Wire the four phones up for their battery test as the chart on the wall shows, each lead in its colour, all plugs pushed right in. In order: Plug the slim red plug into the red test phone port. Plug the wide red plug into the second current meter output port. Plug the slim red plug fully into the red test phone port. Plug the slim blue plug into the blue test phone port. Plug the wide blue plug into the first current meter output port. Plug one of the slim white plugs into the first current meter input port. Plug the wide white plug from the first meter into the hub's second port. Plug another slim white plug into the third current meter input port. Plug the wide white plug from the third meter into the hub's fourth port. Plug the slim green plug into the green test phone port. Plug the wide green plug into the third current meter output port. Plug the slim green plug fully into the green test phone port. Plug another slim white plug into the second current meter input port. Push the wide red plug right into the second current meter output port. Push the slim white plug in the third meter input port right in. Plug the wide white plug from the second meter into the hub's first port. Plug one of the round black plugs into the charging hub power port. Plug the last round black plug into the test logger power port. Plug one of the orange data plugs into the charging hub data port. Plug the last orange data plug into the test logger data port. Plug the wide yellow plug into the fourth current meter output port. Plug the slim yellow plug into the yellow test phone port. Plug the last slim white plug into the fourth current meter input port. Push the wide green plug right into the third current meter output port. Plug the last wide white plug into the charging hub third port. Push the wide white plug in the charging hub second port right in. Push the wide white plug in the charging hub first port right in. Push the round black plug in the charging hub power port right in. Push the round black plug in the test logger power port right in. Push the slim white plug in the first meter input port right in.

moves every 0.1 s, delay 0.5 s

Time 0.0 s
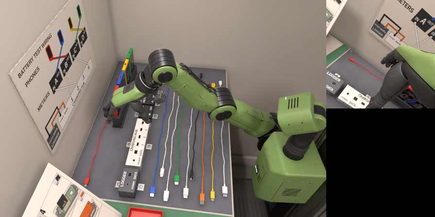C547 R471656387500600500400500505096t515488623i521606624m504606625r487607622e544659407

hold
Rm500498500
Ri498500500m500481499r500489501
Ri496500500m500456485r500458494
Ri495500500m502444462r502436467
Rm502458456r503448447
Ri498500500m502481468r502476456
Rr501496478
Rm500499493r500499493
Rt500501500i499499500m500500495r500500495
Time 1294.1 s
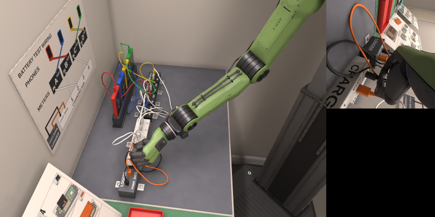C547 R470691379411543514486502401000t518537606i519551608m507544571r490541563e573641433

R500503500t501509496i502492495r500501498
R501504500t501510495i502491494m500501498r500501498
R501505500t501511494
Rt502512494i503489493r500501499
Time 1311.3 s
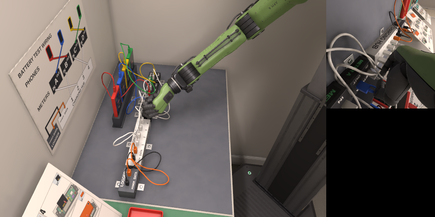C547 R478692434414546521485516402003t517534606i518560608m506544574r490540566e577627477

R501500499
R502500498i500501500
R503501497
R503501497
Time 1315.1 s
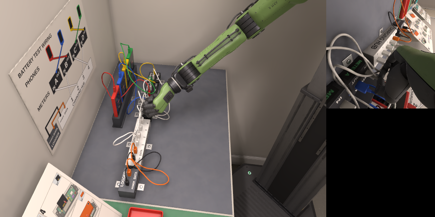C547 R478692434414546520485516402000t518538607i519552608m506544572r490540564e577627478

Rt500498500
Ri500501500
hold
hold
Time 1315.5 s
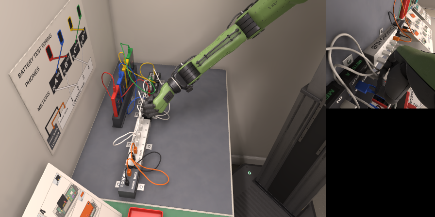C547 R478692434414546521485516402000t518537606i519555608m506544573r490540565e577627478

hold
R499500500
R498501501
hold
R499501500
R499501500
hold
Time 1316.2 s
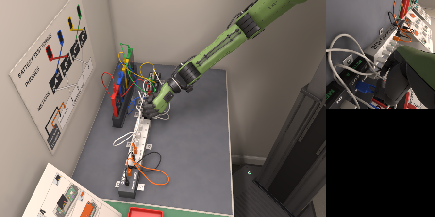C547 R478692434414546521485516402002t518534606i518560608m506544574r490540566e577627478

R499501501500500500500
Rt500501500
hold
R500500500t500505500i500495500
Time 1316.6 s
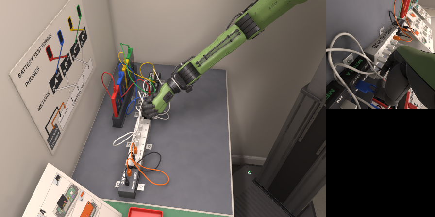C547 R477692434414546521485516402002t517534606i518560608m506544574r490540566e577627477

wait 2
Ri501495500
Ri501494499
Rt501504499
Rt501502498i501497498
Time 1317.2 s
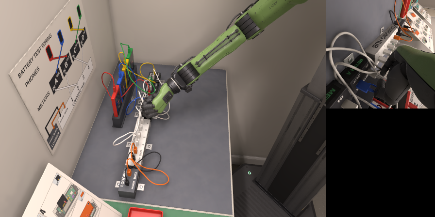C547 R477692435414546521485516402001t517536606i518559608m506544574r490540566e577627477

Rt501507496i501493496m500500498r500500498
Rt501505497i501494497m500500497r500500497
Rm500500497
Ri501495497m500500497r500500497
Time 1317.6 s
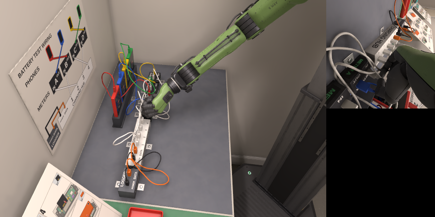C547 R477692435414546521485516402000t517537607i519555609m506544574r490540566e577627477

Rr500501498
Rm500500498
R500501500
hold
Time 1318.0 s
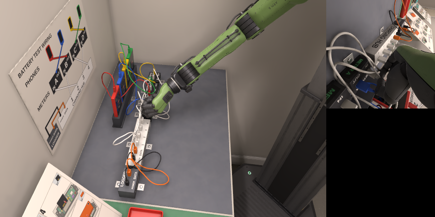C547 R477692435414546521485516402000t517538606i519554609m507544573r490540564e577627477

R500502499
R500503499
R501503499
R501504500t501505497m500500499
R501505500t501506497i501495497r500500499
Rt501507497i501494497m500500498r500500498
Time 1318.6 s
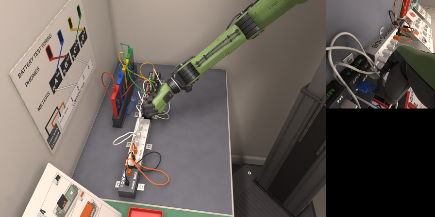C547 R477692434414546521485516402000t518538607i519554608m507544569r490541561e577627477

Ri501493497m500500498
Rt501508496i501493496m500500498r500501498
Rm500500498r500501498
Rt502509495i502492495m500501498
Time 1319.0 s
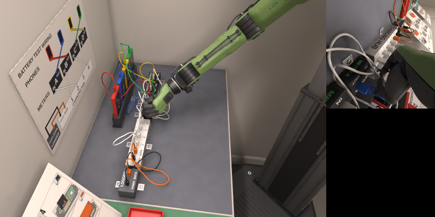C547 R478692434413546521485516402000t517538606i519554608m507544569r490541561e577628477

Rt502510495m500501498r500500498
R499505502i502491495m500501498r500501498
hold
R499507503m500500498
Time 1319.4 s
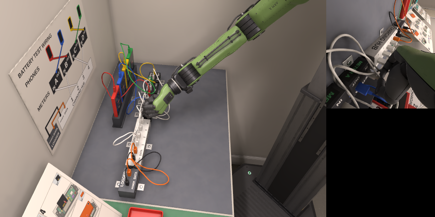C547 R478693434413546520485516402000t517538606i519553608m507544567r490542559e577628476

hold
hold
R500505502
R500503502t501508496i500493496m500500502r500499501
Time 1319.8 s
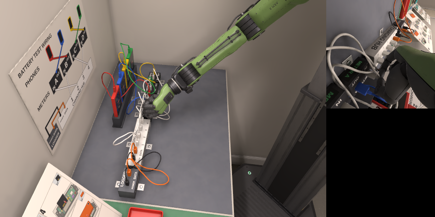C547 R478692433413545520485516402000t518538606i521553608m507545564r490542557e577628476

R500502501t501503498i500499498m500499506r500498504
R501501501t500498500i499505500m500499507r500498508
R503499500t500496500i499507500r500500507
R506498499500499499500t500496501i499506501m499500506r500499506
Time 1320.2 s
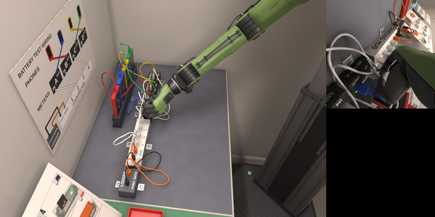C547 R478692434413545520485516402000t517538606i520553608m507545563r490543556e577628476

R511496498500498499500i499504500m499500502
R515497498500498498500i500501500m500500502
R510498498m500500502
R504499499i500499500
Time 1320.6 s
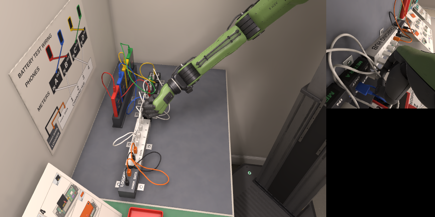C547 R478692434414546521485516402000t518538606i519555607m507544568r490541560e577628477

hold
hold
R506497499501500499500
R512494498502499498500
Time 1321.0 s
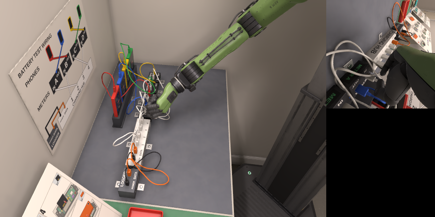C547 R482692433414548519487516402003t517534607i518561608m506544572r490540566e580626480

R517491498504499496500
R520489499507500495500
R520490501510501494500
R519492504511502494500
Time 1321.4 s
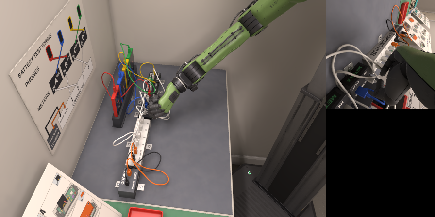C547 R483691433414548519488516402003t518534607i518560608m506544574r490540566e580626480

R517494507511503495500
R515497510511503495500
R511500510510502496500
R506501508507502497500
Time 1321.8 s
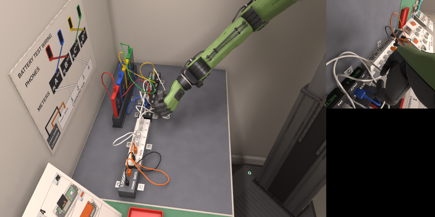C547 R490688432417551521490523403003t518534607i518560608m506544574r490540566e582623485

R503500504
R501500501501500500500
hold
hold
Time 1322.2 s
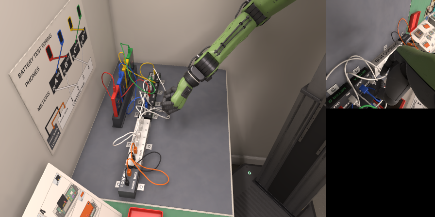C547 R498686436422553533489539409003t518534607i518560608m506544574r490540566e584620488

R500495495499501500500t500496500i499504500
R501488490498501500500t499487500i498513500
R503481479497501501500t497484501i498516500
R505476472497501501500
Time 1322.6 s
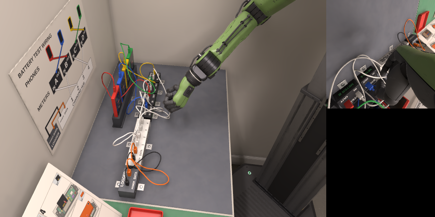C547 R499686438424553537488545412003t518534607i518560608m506544574r490540566e585620489

R506478471497501501500t498494500
R506482476497501500500t500498499
R505485479
R506484479498500500500t501499500
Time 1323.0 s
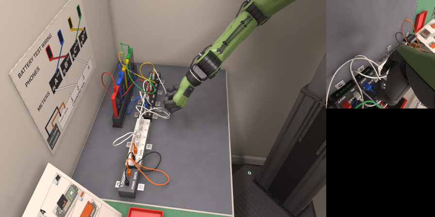C547 R499683436424553537488544411009t517530607i517565608m506544574r490540566e584620488

R510480471497500500500
R514477463497500499500t501500500
R515479461497499498500
R515483466497498498500
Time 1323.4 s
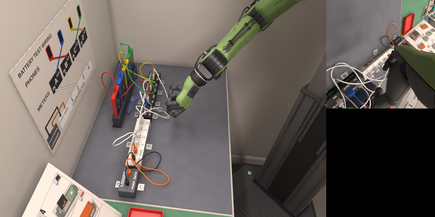C547 R502675425424554536486540409028t515517607i516577608m506544574r490540566e586624484

R511489476497498499500
R507494485498498499500
R503498492
hold
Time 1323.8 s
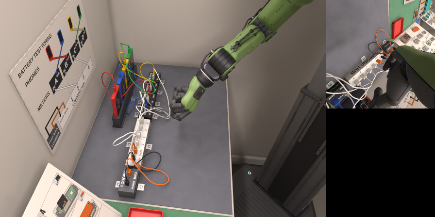C547 R506666413425556534486537408028t516517607i516577608m506544574r490540566e589632474

hold
hold
hold
hold
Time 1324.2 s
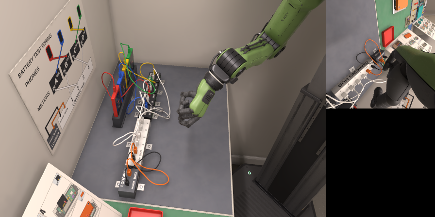C547 R510661402425559530489534406028t516517607i516577608m506544574r490540566e594638462

hold
hold
hold
hold
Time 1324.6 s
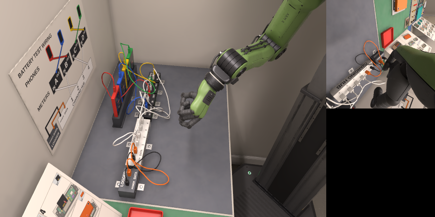C547 R511661401425559529490533406028t516517607i516577608m506544574r490540566e595639460

hold
hold
hold
hold
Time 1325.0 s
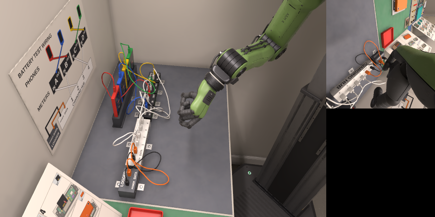C547 R511661401425559529490533406028t516517607i516577608m506544574r490540566e595639460

hold
hold
hold
hold
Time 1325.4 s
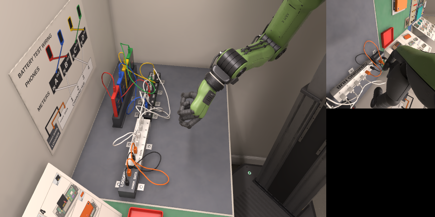C547 R511661401425559529490533406028t516517607i516577608m506544574r490540566e595639460

done
